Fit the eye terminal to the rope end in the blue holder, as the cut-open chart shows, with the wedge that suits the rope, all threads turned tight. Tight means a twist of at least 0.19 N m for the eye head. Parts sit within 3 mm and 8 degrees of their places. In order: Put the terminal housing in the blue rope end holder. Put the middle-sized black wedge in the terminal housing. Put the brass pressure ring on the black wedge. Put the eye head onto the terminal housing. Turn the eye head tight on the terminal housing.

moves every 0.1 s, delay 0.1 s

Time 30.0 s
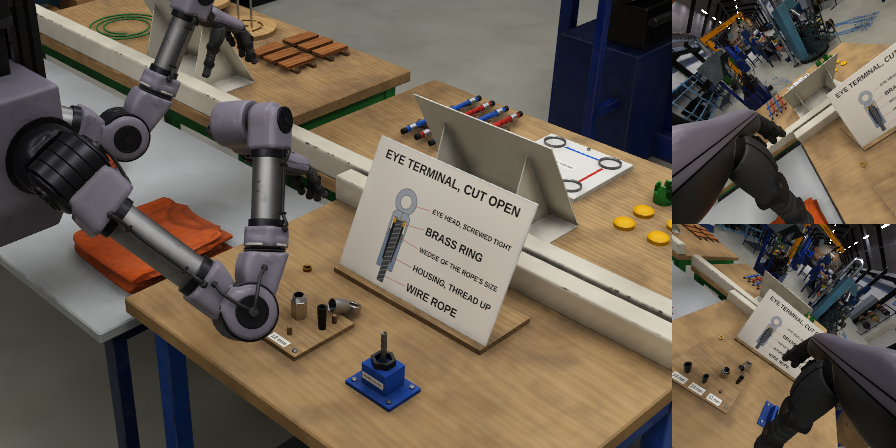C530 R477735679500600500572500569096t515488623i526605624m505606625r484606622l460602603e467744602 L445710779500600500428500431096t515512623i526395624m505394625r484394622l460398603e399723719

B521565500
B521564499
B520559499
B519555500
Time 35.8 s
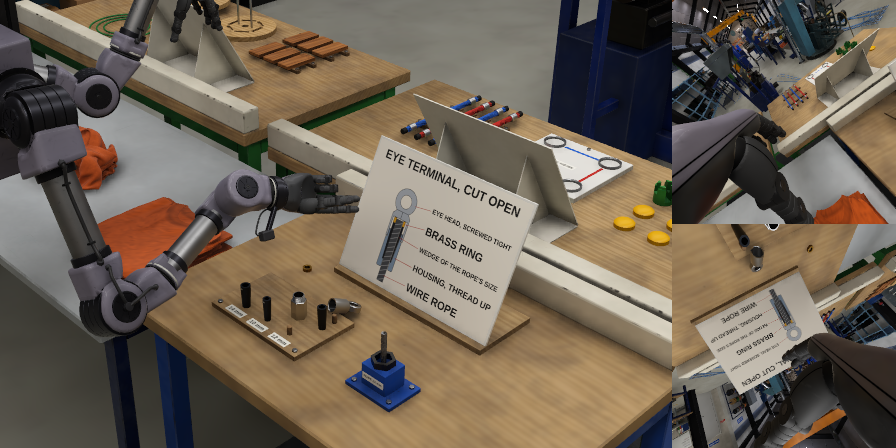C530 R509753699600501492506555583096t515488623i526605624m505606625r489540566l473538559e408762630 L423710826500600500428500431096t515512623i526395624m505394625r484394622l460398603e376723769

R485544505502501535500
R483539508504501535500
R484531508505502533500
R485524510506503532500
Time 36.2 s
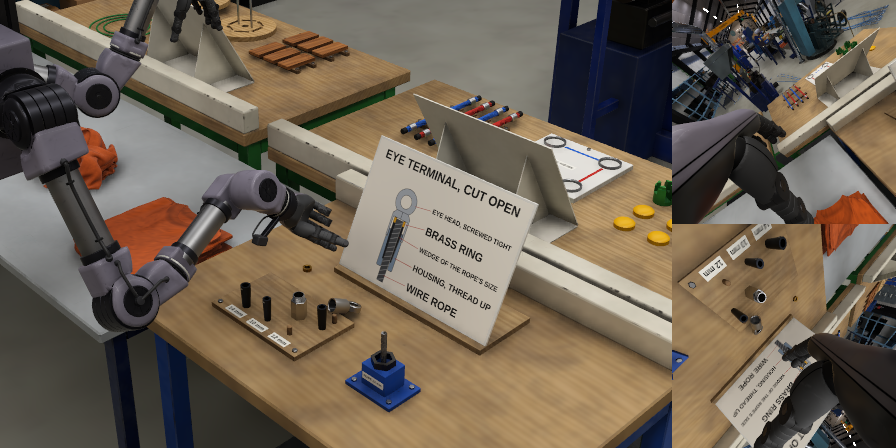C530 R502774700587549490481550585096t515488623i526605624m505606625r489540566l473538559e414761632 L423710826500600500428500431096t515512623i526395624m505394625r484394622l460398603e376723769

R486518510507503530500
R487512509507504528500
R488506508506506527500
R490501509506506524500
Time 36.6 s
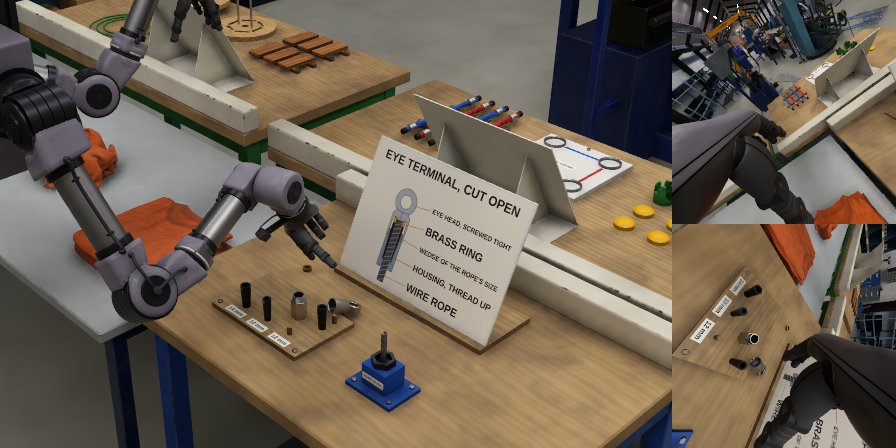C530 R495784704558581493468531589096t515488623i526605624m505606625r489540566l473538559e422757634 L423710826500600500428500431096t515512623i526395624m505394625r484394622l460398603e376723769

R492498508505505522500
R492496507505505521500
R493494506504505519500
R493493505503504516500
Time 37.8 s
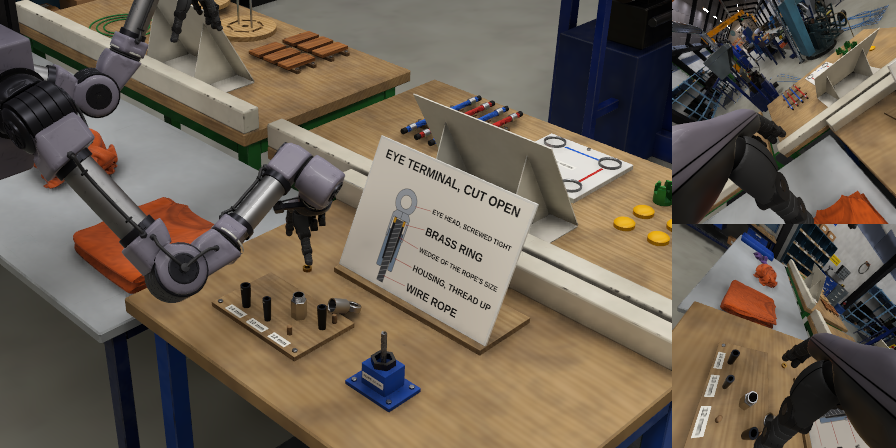C530 R485779710500600500472500596096t515488623i526605624m505606625r489540566l473538559e435749637 L423710826500600500428500431096t515512623i526395624m505394625r484394622l460398603e376723769

hold
hold
R500503502t500503501i500498501m500497500
R499507504t500506501i499494501m500494500
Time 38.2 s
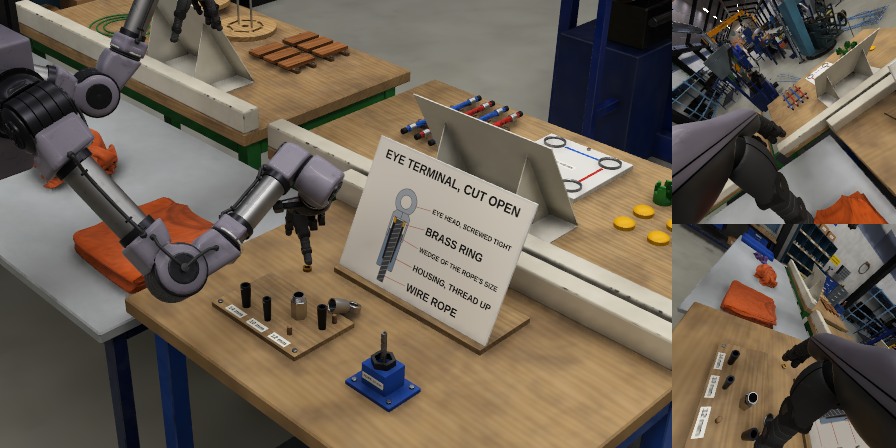C530 R485779710500600500472500596096t515488623i526605624m505606625r489540566l473538559e435749637 L423710826500600500428500431096t515512623i526395624m505394625r484394622l460398603e376723769

R498511506t500509501i499491501m500491500
R497514507t500510500i499490500m500490500
R498518507t500510500i499491500m500489500
R498522508t500510500i499491500m500489500
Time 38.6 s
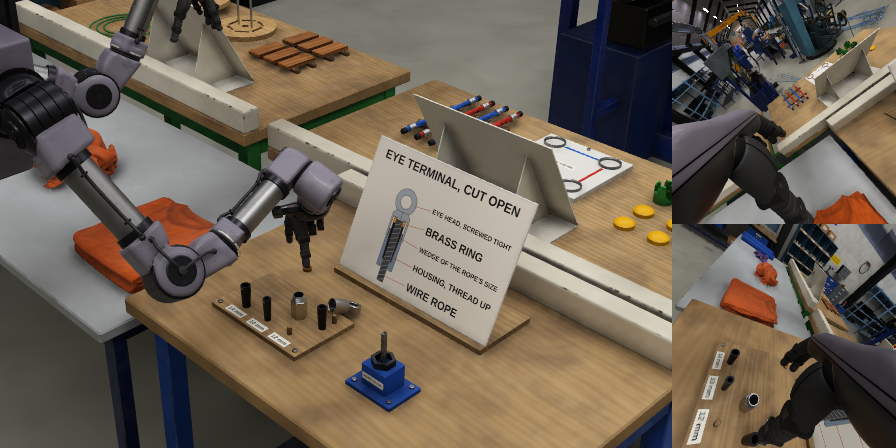C530 R484784713500600500472500596080t515499624i525594626m505595625r489540566l473538559e433752641 L423710826500600500428500431096t515512623i526395624m505394625r484394622l460398603e376723769

R498526508i500496500m500494500
R498528508t500506500i500496500m500495500
R498529506500501500500t500504500i500496500m500496500
R499529505
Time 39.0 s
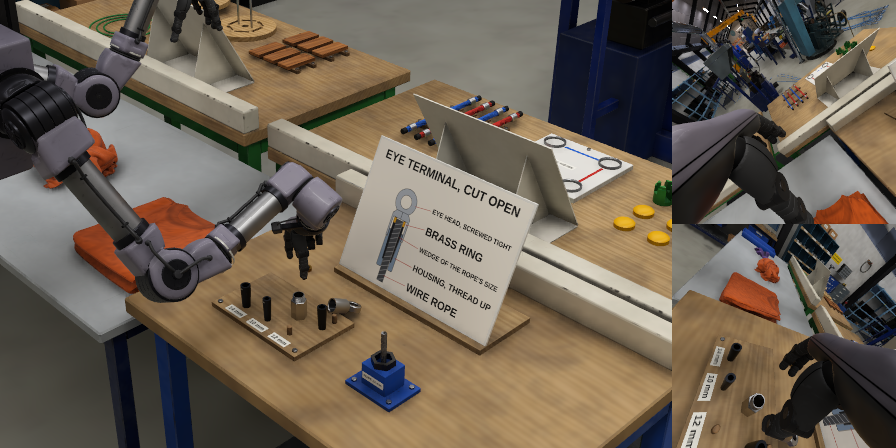C530 R483795716500600500472500596063t515508624i524587626m505586625r489540566l473538559e429757647 L423710826500600500428500431096t515512623i526395624m505394625r484394622l460398603e376723769

R499526503t500505500m500498500r500501499
R499523502t500501500
R499519501i500499500
R500516500
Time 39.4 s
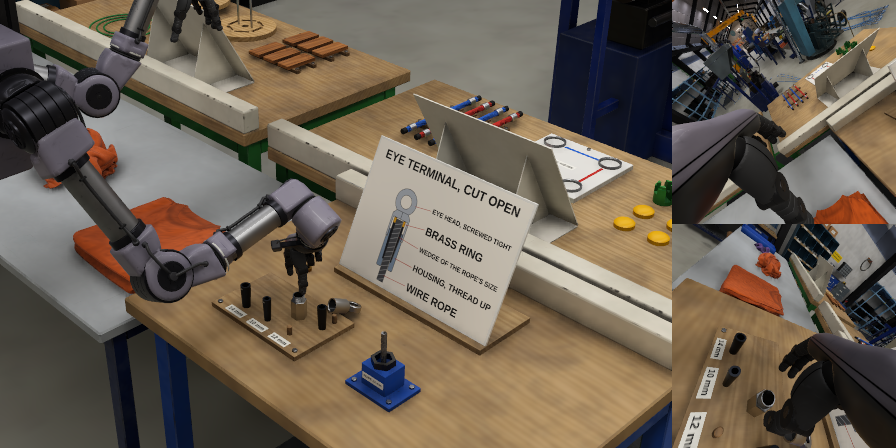C530 R483806717500600500473500596057t515512624i524584626m505583625r489540566l473538559e425760651 L423710826500600500428500431096t515512623i526395624m505394625r484394622l460398603e376723769

R500512501r500500501
R500509500
R500505500
hold
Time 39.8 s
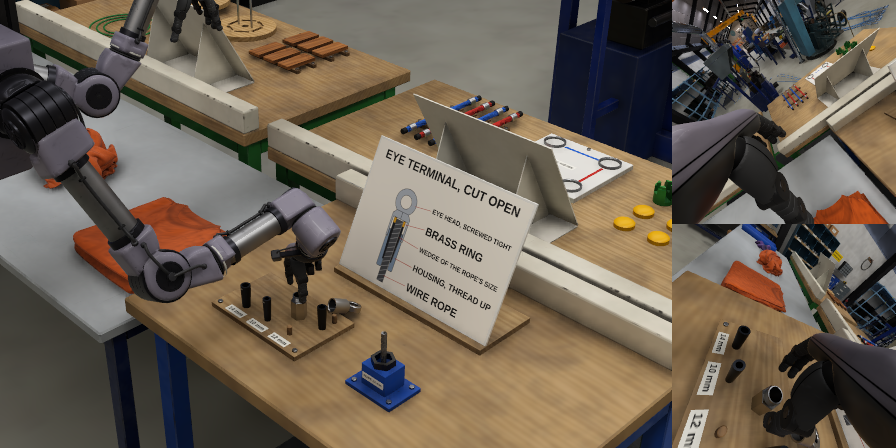C530 R483811717500600500473500596058t515511624i524583626m505583625r489540566l473538559e424761653 L423710826500600500428500431096t515512623i526395624m505394625r484394622l460398603e376723769

hold
hold
R500505499500501500500t500504500i500497500m500496500
R500511498499503500500t500505500i500495500m500495500
R499516499t500505500m500495500
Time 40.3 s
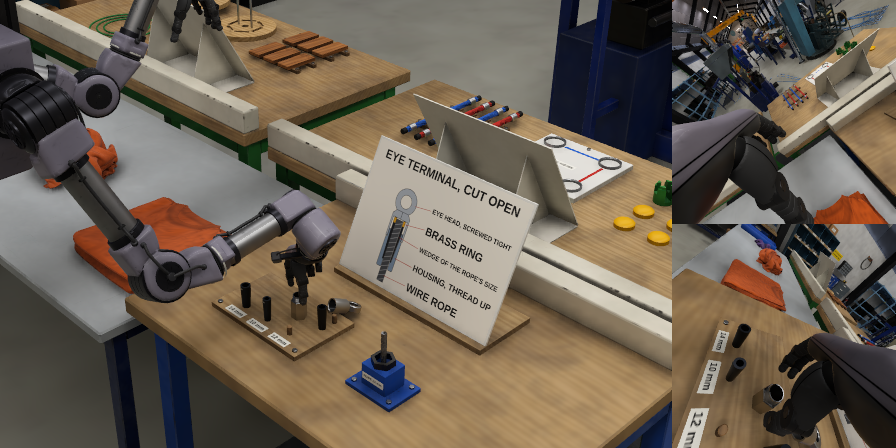C530 R483812717500600500474500596054t515513624i524582626m505581625r489540566l473538559e424761653 L423710826500600500428500431096t515512623i526395624m505394625r484394622l460398603e376723769

R499518500t500504500i500495500m500495500
R500516500t500504500i500495500m500495500
R500513500t500504500i499494500m500495500
R500507500500501500500t500504500i499494500m500495500
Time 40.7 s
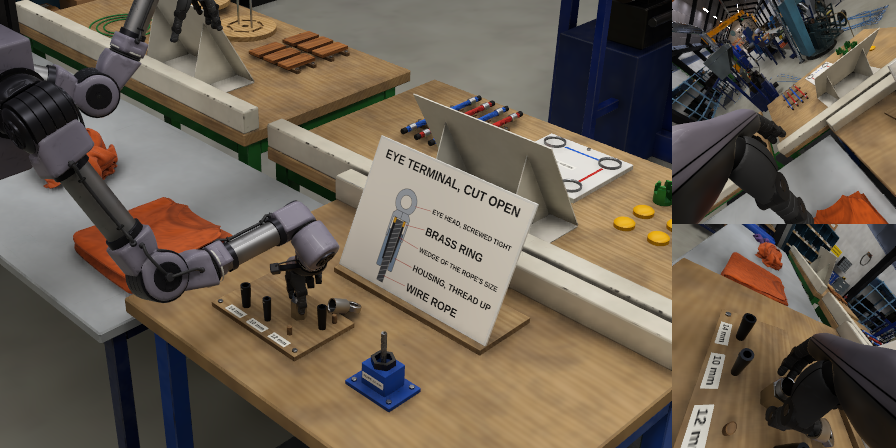C530 R483819717500600499475501597042t515518624i523575626m505575625r489540566l473538559e423762655 L423710826500600500428500431096t515512623i526395624m505394625r484394622l460398603e376723769

Rt500504500i499494500m500495500
Rt500504500i499494500m500495500
Rt500504500i499494500m500495500
Rt500504500i499494500m500495500
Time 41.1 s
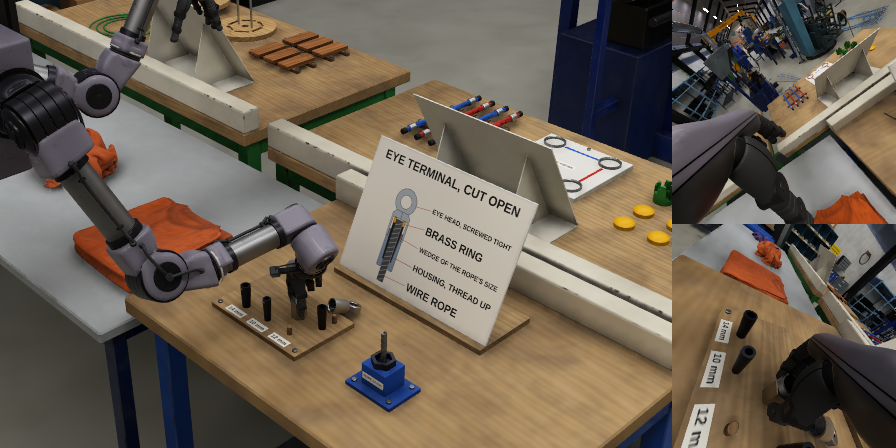C530 R483820717500600499476501597031t515523624i522568626m505568625r489540566l473538559e422762655 L423710826500600500428500431096t515512623i526395624m505394625r484394622l460398603e376723769

Rt500504500i500499500m500495500
Rt500504499i500496499m500498499
Rt501514496i499491497m500494497r500500497l500500498
Rt502523493i499486496m500490495
Rt502526492i499486495m500489495r500500497l500500497
R500494500i499485495m500488495r500500497
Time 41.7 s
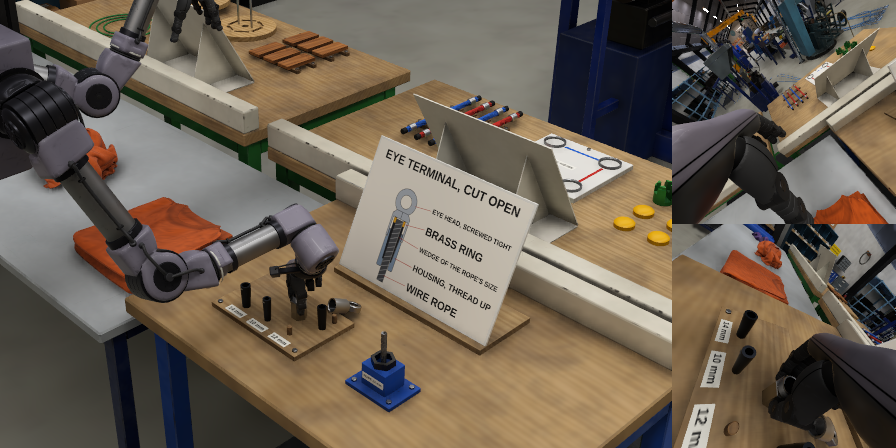C530 R483820717500600499476501597025t515525624i522565626m505565625r489541564l473538558e422762655 L423710826500600500428500431096t515512623i526395624m505394625r484394622l460398603e376723769

R500487500r500500497l500500498
R502478498500501500500r500500497l500500498
R505471495500503500500m500489496r500500497l500500498
R511464487500506500500
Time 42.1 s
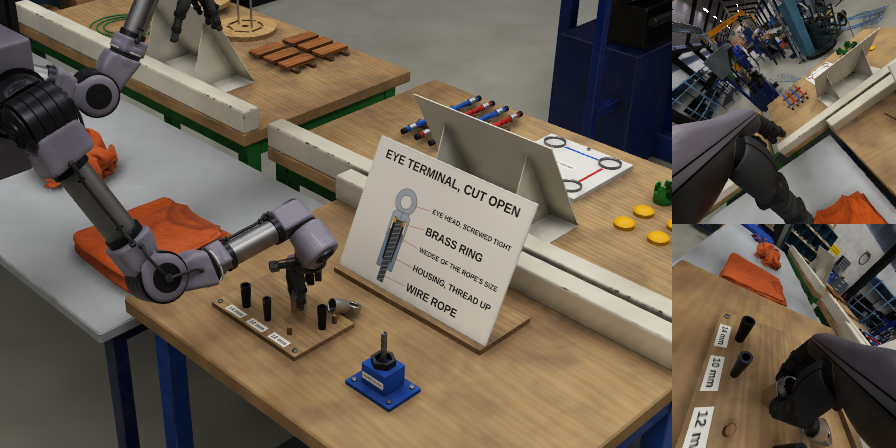C530 R483816717500600499476501597025t514525624i522564625m505565625r489541561l473538555e423762653 L423710826500600500428500431096t515512623i526395624m505394625r484394622l460398603e376723769

R517461479500507500500t504526492r500501497l500501498
R523463470500509500500
R526468467501510500500
R528472463501511501500r500501499l500501498
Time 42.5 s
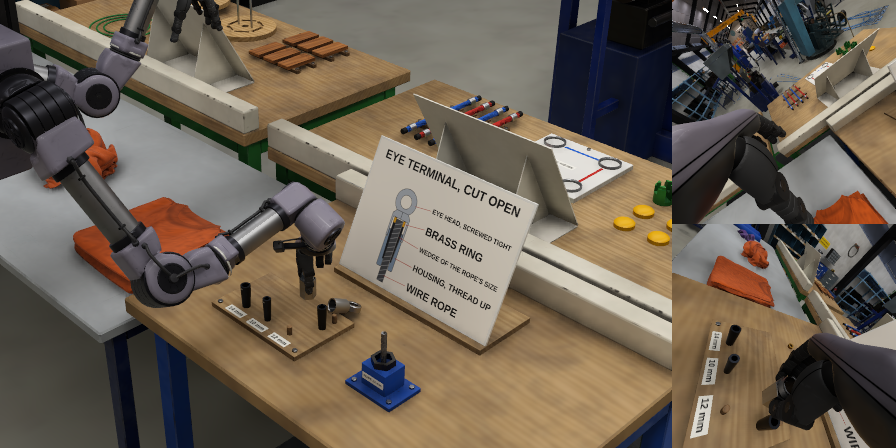C530 R489801709500600499486501599024t515525624i522564625m505565625r488541557l473539553e428755641 L423710826500600500428500431096t515512623i526395624m505394625r484394622l460398603e376723769

R530476461500511500500
R531480459500511500500
R532482458500512500500
R532486458500512500500
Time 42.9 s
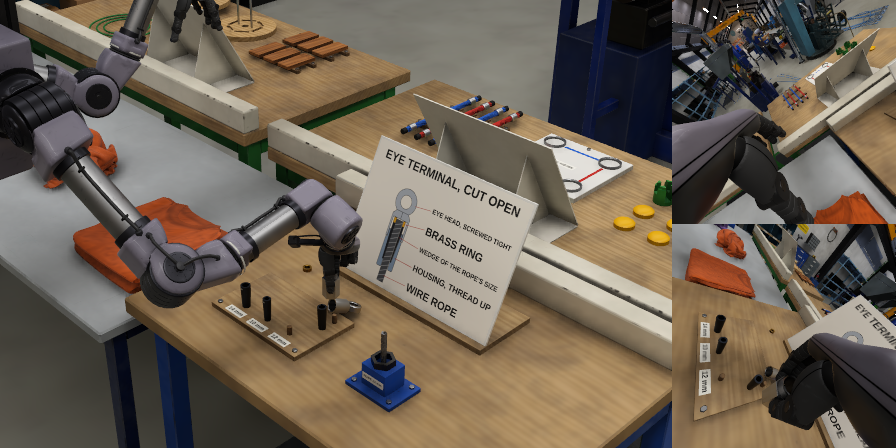C530 R502790693500600500502500600024t515525624i522564625m505565625r488542556l472540551e435742626 L423710826500600500428500431096t515512623i526395624m505394625r484394622l460398603e376723769

R532488458500511500500
R532492457500510500500
R532495459500509500500
R528500464499507499500
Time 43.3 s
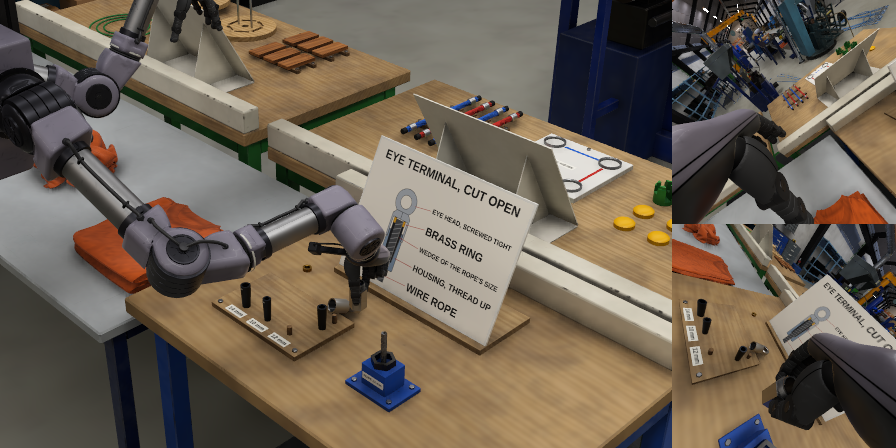C530 R515785675499600500518500598024t515525624i522564625m505565625r488542556l472540551e440731618 L423710826500600500428500431096t515512623i526395624m505394625r484394622l460398603e376723769

R522503472499505499500
R514507482500504500500
R509509489
R504506496
